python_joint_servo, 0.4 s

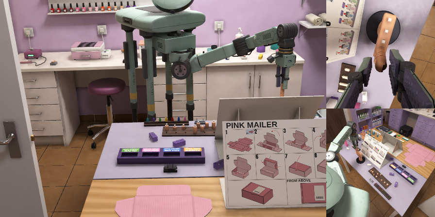R joints -51 111 78 61 76 110 93, 798 183 239, 0 0 -100, -95 30 0, 27. Torso joints 600. Base. Camera 1973 -1147 830, -80 47 -38, 52 86 -4
arm.servo_j([-0.886, 1.940, 1.368, 1.066, 1.334, 1.913, 1.615])
arm.gripper.move(0.027)
torso.move(0.600)
base.move(0.000, 0.000, 0.000)

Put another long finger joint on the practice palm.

arm.servo_j([-0.858, 1.979, 1.358, 1.009, 1.322, 1.953, 1.630])
